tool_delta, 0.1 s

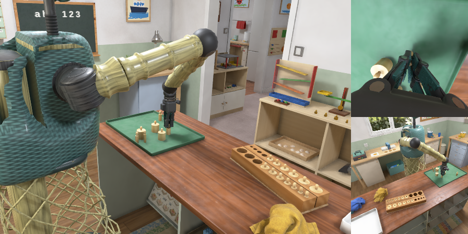R -18 655 1588, 0 100 -1, 42 0 -91, 5. Base. Camera 727, 1 36 93, 100 -3 0

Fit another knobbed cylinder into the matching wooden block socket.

R501500492500500500495 B500500500
